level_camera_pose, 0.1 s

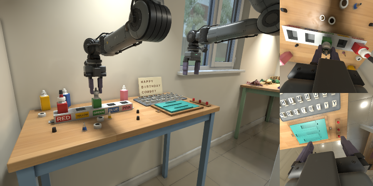R 316 64 871, 0 100 0, 85 0 52, 94. L -214 148 676, 0 100 0, -85 0 -52, 30. Base. Camera 269, 0 22 98, 100 -2 0
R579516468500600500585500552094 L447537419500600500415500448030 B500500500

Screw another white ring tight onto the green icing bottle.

L447538419500600500415500448022
